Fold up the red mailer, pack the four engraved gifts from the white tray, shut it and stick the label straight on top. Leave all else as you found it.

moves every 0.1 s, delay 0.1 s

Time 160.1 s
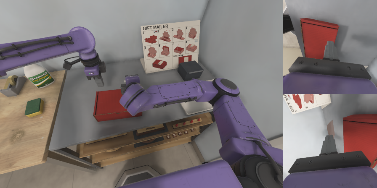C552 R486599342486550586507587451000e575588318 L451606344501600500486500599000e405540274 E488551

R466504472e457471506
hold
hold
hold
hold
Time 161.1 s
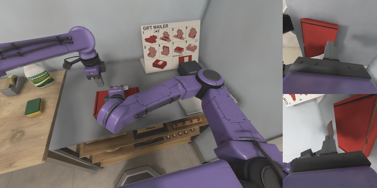C552 R475603334488550586507587451000e558579321 L451606344501600500485500599000e405540274 E488551

R502532489e497510499 L554514509
R503532486e495513499 L560519509
R503532485e495514499 L552530508
R502531486e495514499 L538541505500500500500
R501523490499500500500 L522542503
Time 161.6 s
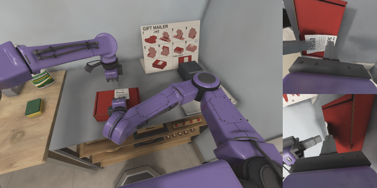C552 R476616329487550586508587451000e557583321 L469614347500600500486500599000e417542281 E488551

R500514494 L510536501
L504522500
hold
hold
hold
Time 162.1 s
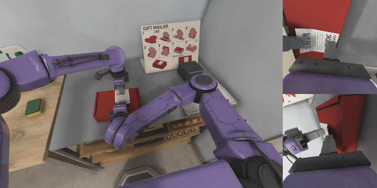C552 R476621328487550586508587451000e557585320 L474624348501600500485500599000e422547285 E488551

L500502500
hold
hold
R500500499500500501513
R500499498
hold
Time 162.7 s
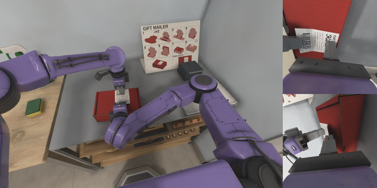C552 R476621327487550586508587450013e556585320 L474624348500600500485500599000e421547285 E488551

hold
hold
R502498497
R509492483499501501503e494473501
R519486470498504503513e491442500
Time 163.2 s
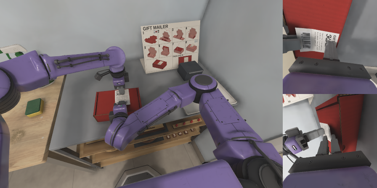C552 R476620327487550586507587450013e556585321 L474624348500600500485500599000e421547285 E488551

R537481469495509506500e500421495
R553479478492515510505
R563479495489519513500
R566478510488521515503e571475488 L500501500
R554481517489519513500e567492488 L500495500
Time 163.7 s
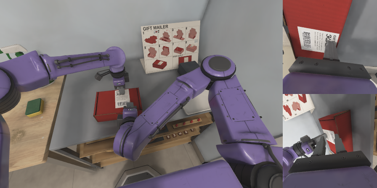C552 R490614318492554584494583445031e561563320 L474624348501600500486500599000e422547286 E488551

R535488515 L500489500
L500488500
L499490500
hold
hold
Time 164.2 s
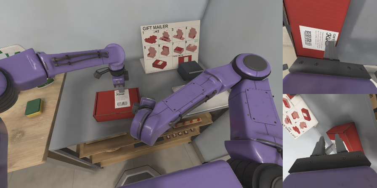C552 R503609322498562579475576440034e578562316 L473621348500600500486500599000e421546285 E488551

hold
L500500500
R502499502500502501506 L500500498500500500540
R513494512496508505500 L501501491500500500540
R526490524492515511500 L502501482500500500535
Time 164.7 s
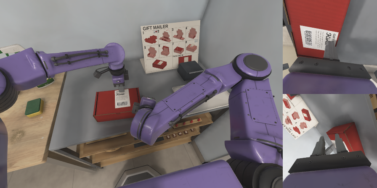C552 R503609322499562579475576440040e578561316 L474621348501600500486500599000e421546284 E488551

R538486534489520516500e557515480 L504501475
R545485538487523518500e561518475 L505502473500501501500
R549485538487524519500e558517470 L504508478
R550486537486525519500e553515468 L502513487
R551486536487525519500 L500513494
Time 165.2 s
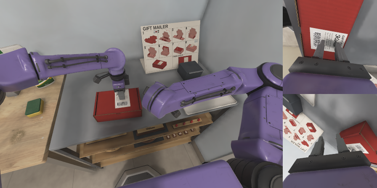C552 R516605334504572569448561440040e596566309 L475622340500600500486500599035e419542282 E488551

R549487534487524518500 L500507499
R537491524491518513500 L500497500
R522494514 L500489499e498498498
L501488494
L501491489
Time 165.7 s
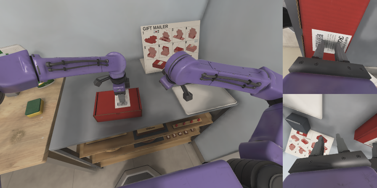C552 R532601345505583556422539451040e610569299 L475623338500600500486500599035e418543282 E488551

L502497484
L503500483
L502507487
L501513493
L500513497
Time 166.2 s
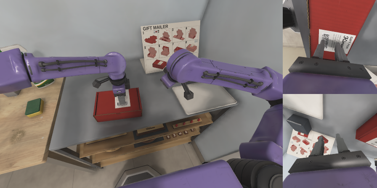C552 R533600346506583556421538452040e611569298 L476622334500600500486500599035e417540280 E488551

L500507499
L500496499
L499486499
L496470499e494490491
L489457498500500500503e489486485
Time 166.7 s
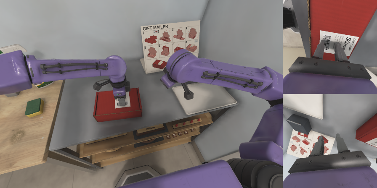C552 R533600345506583556421538452040e611569298 L476623333500600500486500599035e417540280 E488551

L475457496
L459466492500500500505
L447476490
L440483489500500500503e457498470
R499500500 L437486489e456502469
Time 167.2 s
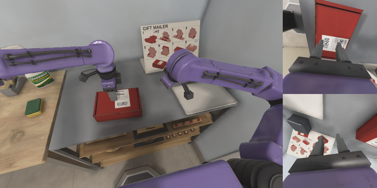C552 R533600346506583556421538452040e611569298 L466609331500600500486500599041e409535272 E488551

L437488489499500500503e457505468
L436489488e460506467
L436489488499500500503e463508466
L436489488e466509465
L439489489e470510467
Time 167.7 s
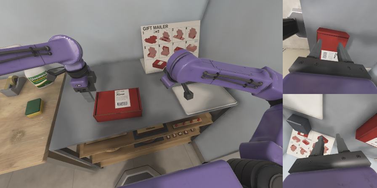C552 R533600346506583556421538452040e611569298 L442605327501600500486500599050e393537260 E488551

L455492492e479508476
L473496495
hold
hold
hold
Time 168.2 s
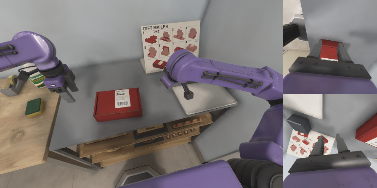C552 R533600346506583556421538452040e611569298 L426602324501600500486500599050e385540251 E488551

hold
hold
hold
hold
hold
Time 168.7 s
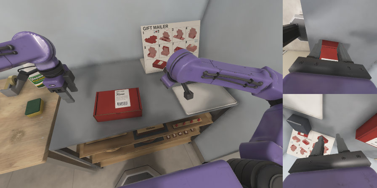C552 R533600346506583556421538452040e611569298 L426602324500600500486500599050e385540251 E488551

hold
hold
hold
hold
hold
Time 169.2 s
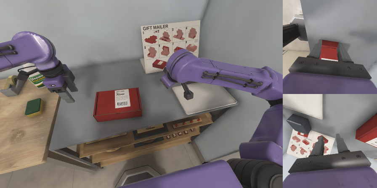C552 R533600346506583556421538452040e611569298 L426602324500600500486500599050e385540251 E488551

done
